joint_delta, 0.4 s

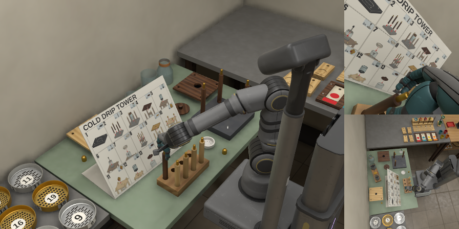R joints -34 -7 14 125 -44 61 101, 358 170 159, 4 -3 -100, 86 -52 5, 34, tips 12 16 104, 20 63 106, 5 63 105. Torso joints 436. Base. Camera -352 1017 1237, 48 -61 -63, -79 -62 -1

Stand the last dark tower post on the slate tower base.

R501512503513487483523499t500499500i500500500m500500500 B500500500
